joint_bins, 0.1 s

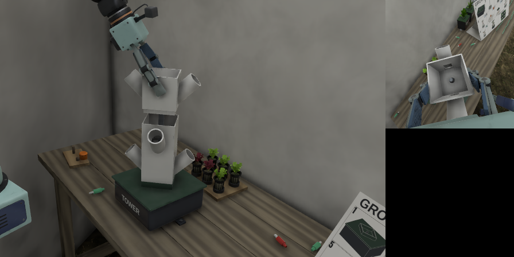R joints 20 -1 17 114 -35 51 75, 477 -142 389, 30 -46 -83, -85 -52 -2, 89. Torso joints 333. Base. Camera -216 -713 653, 76 51 -40, 58 -81 7

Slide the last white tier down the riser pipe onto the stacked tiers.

128 129 128 130 126 126 130 151 128 128 128 128
